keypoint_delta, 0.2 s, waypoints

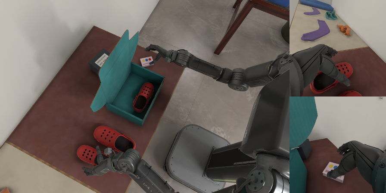R 75 906 605, -73 68 -9, -29 -19 94, 68, tips 13 -1 105, 18 80 105, 3 80 105, -10 81 102, -24 81 89. L -177 865 64, -60 59 54, 52 -22 82, 81, tips 12 10 103, 18 -89 104, 3 -90 106, -10 -90 102, -24 -88 86. Base. Camera 966, 5 93 37, 100 -6 0

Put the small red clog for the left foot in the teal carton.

R500500500501501496498500504t500500500i500500500m500500500r500500500 L483517516510528485519521489t500500500i500500500m500500500r500500500l500500500 B500500500
